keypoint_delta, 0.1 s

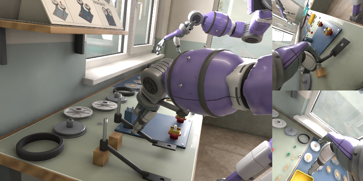R 186 115 1169, 0 100 0, -94 0 33, 96, tips 15 -12 123, 21 106 124, 4 106 125, -13 107 122. L 29 279 581, -41 90 13, -29 0 -96, 7, tips 15 -36 124, 24 -57 126, 6 -58 125, -10 -42 56. Base. Camera 349, 3 27 96, 99 -10 0

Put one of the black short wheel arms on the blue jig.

R500500500 L513479535501500507498500494t502481493i498511496m500508497r500500500 B500500500
